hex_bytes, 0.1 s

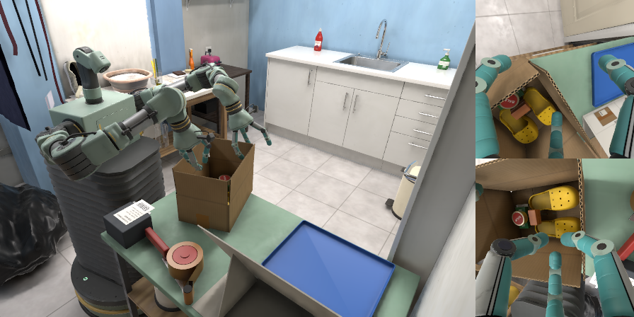R -118 517 862, 28 94 19, -79 34 -51, 22, tips 0 -18 146, 15 9 147, -18 12 148. L 62 542 1025, 42 90 -13, 86 -44 -26, 117, tips 0 69 147, 59 -34 147, -56 -28 148. Base. Camera 1544, 1 50 87, 100 -1 0

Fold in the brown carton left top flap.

8FE83C7DF9238067F9DAA8008008008008008008008008007F37BA7DE8008008002568008008008008008008007EE801800800800
